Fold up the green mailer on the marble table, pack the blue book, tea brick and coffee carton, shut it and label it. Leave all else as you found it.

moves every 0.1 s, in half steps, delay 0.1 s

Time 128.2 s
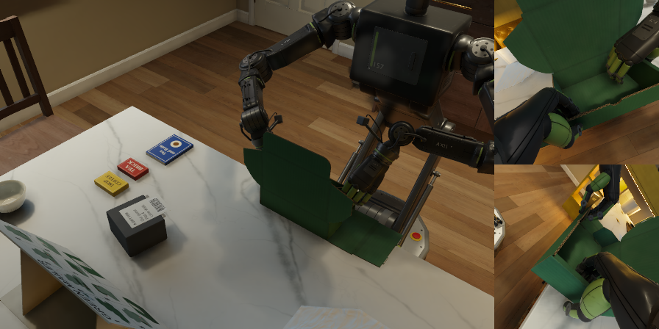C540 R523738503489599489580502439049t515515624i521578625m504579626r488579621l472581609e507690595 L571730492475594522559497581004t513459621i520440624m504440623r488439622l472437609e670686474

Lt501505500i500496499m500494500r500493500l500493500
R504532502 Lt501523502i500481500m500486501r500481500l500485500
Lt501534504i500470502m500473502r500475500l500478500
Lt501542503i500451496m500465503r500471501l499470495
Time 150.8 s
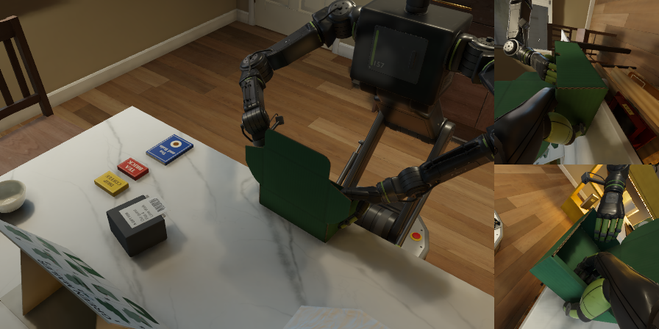C540 R524738502491599488579500439052t515515624i521583626m504579626r488579621l472581609e508689594 L563735466448571452575511435004t518460624i521441623m505439624r488438622l473436609e660652468

R500500510514508512500t501509499i500495499m500497499 L496492504498500504500r500505498
R504490508510506512500r500496500l500497500 L500492506496500504500l500503499
R508486508506504508500t500505500m500498500r500495500l500495500 L506492506492500502500e500488500
R512488508502500504500t500503500m500498500r500495500l500495500 L510492508490500502500r501504499
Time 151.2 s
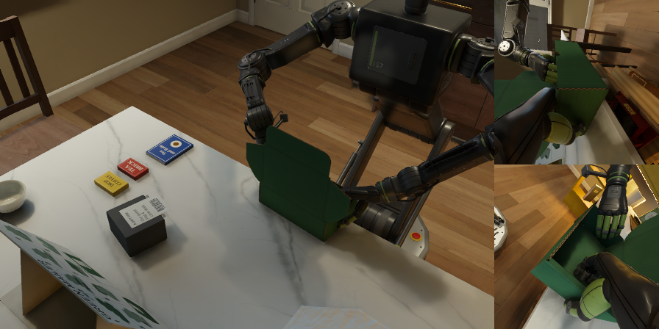C540 R524737504485599495576508436044t515519624i521580625m504577625r488578622l472580609e507688594 L562734466448569451575510434004t518459624i521440623m505439624r487438621l473437609e659651468

R514492508t500502500r500497500 L510494508492500500500
R514498508500498502500t500501500i500500501l500498500 L510498506492500500500e494488502
R512496508500496502500t501500500 L510496506490500500500e496492502
R514496508i500501500m500501500 L510498506490500500500e494492502
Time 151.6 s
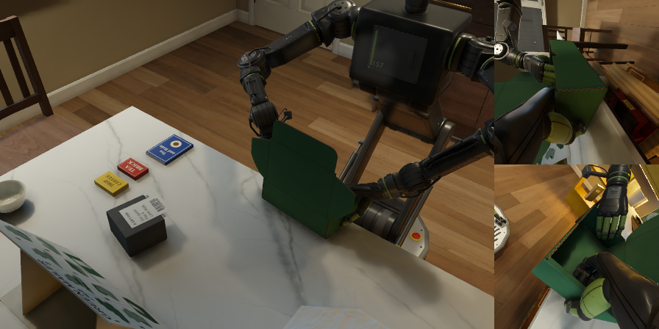C540 R527736505484599496577510437043t515519624i521579625m504575625r488574622l472575609e507687594 L564734467448566446574504433004t518459623i521440623m505439624r488438621l473438609e658647468

R512496506500498500500t500501500m500499501r500498500l500499500 L508494504492500500500t498475488i499508497r500504499e492492502
Rt500496500i500499500m500504501r500505500l500506500 L506498504e500498500
R502498502t500495500i501500500r500506500
Rt500495500l500506500
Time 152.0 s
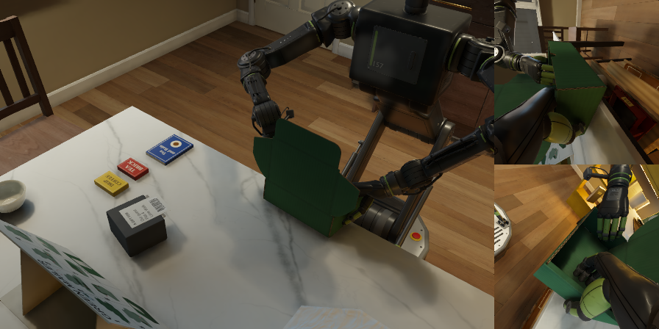C540 R528736506484599495578510438046t515517624i521579625m504576626r488575622l472578609e506687595 L566733468448563443574501433004t518458623i520440623m505439624r488439621l473438609e657645469

Rt500498500
hold
Ri499500500
R500496504 L502494504
hold
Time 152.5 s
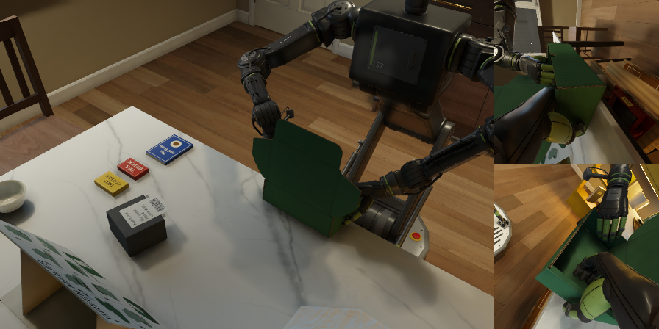C540 R529736506484599496578510438050t515514624i521579625m504579626r488579621l472582609e506687595 L566733467448564443574501433004t518458623i520439623m505439624r488439621l473439609e657645469

R500496504 L502496504
hold
hold
hold
B504499500
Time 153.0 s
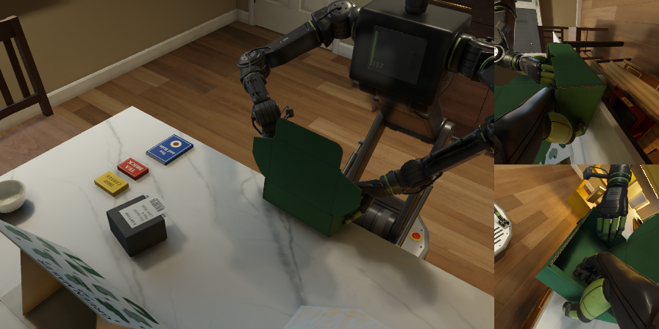C540 R528735507484599496578510438050t515514624i521579625m504579626r488579621l472582609e506687595 L566733468448564443574501433004t518458623i520439623m505439624r488439621l473439609e657645469

B513497500
B525494500
B536492500
R494504496 Lt497476488i500510497 B545490500
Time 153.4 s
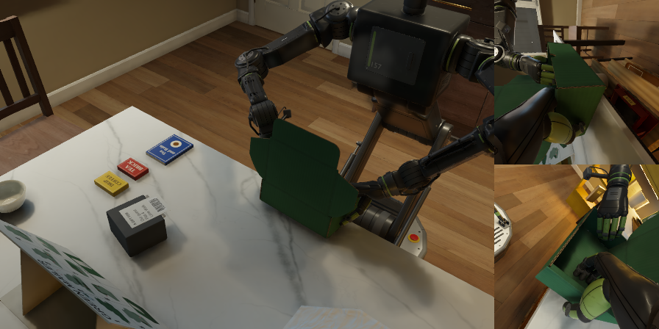C540 R525735504483598495578510438050t515514624i521579625m504579626r488579621l472582609e502687592 L562732465448563443574501433004t518458623i520439623m505439624r488439621l473439609e653645465

B550488500
B551488500
B549489499
B543490499
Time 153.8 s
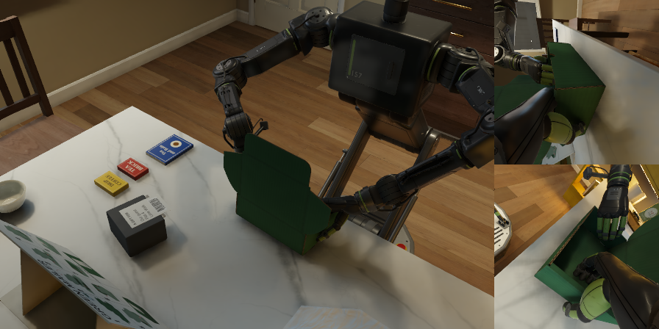C540 R507736489484599496578510438050t515514624i521579625m504579626r488579621l472582609e485687578 L544733451448564443574501433004t518458623i520439624m505439624r488439621l473439609e636645452

B535492500
B524494500
B512497500
hold
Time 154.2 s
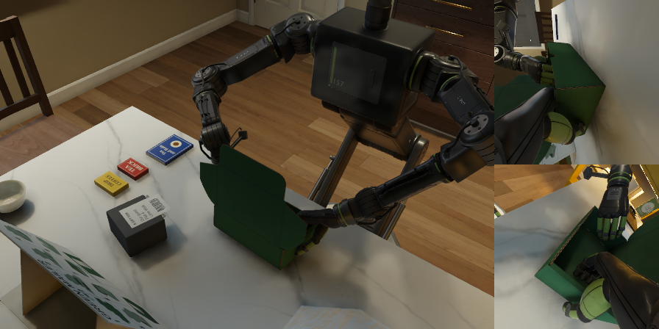C540 R494736479484599496578510438050t515514624i521579625m504579626r488579621l472582609e472687568 L531733440448564443574501433004t518458623i520439624m505439624r488439621l473439609e623644441

hold
hold
hold
hold
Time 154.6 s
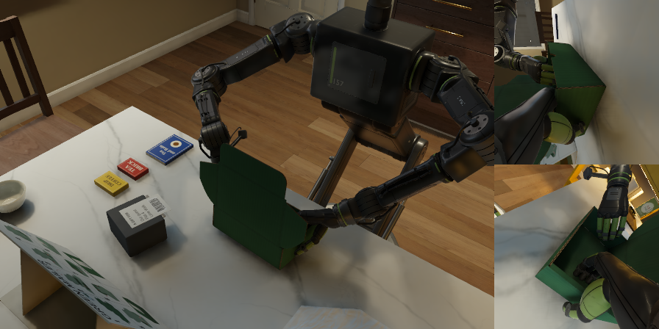C540 R494735479484599495578510438050t515514624i521579625m504579626r488579621l472582609e472687568 L532733441448564443574501433004t518458623i520439624m505439624r488439621l473439609e623645441

hold
hold
hold
hold
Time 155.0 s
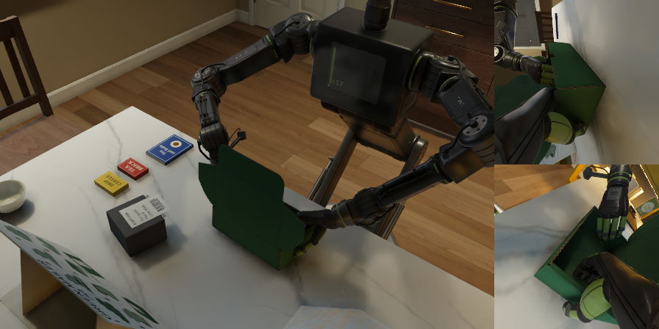C540 R494735479484599496578510438050t515514624i521579625m504579626r488579621l472582609e472687568 L531733440448564443574501433004t518458623i520439624m505439624r488439621l473439609e623645441

Lt498478489
L500496502500500500500t498489496i500505499m500503499r500502499
L500492502t500501500i500499500m500499500r500499500e510506498
L500490502t500502500i500498500m500497500r500497500l500497500
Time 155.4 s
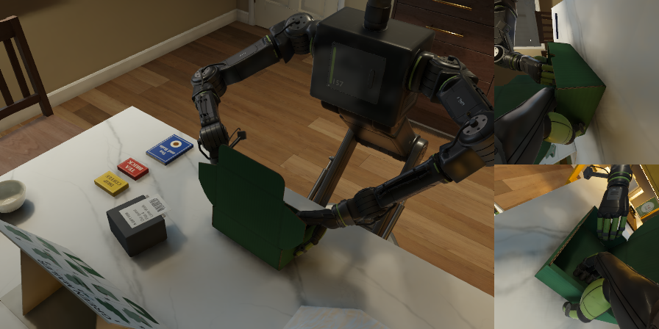C540 R494735479484599496578510438050t515514624i521579625m504579626r488579621l472582609e472687568 L531733440448564443574501433005t518459624i520439624m505439624r488439621l473439609e622645441

L502492500t500504500i500495500m500495500r500495500l500495500
L502490502t498513500i500490501m500492500r500493500l500492500e508504500
L502490502t497514500i500489501m500494501l500493500e514506498
Lt497511500i501495501m500498501
